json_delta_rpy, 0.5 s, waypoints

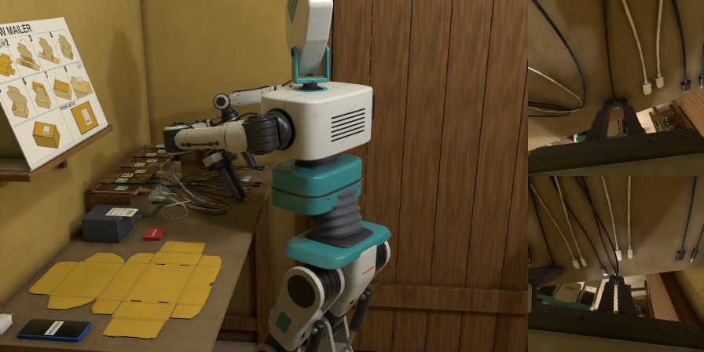R 476 -182 72, -47 -11 -87, 22 -98 0, 8. L 381 -10 16, -51 -11 -85, 21 -98 0, 28. Base. Camera -966 1360 703, 64 -71 -31, -75 -66 -2

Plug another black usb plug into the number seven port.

{"right": {"position": {"x": 0.0, "y": 0.0, "z": -0.5}, "grip": 0.00}, "left": {"position": {"x": 0.0, "y": 0.0, "z": -2.0}, "rotation": {"roll": 0.0, "pitch": -0.1, "yaw": 0.0}, "grip": 0.00}, "base": {"forward": 0.0, "left": -0.1, "turn_left": 0.0}}
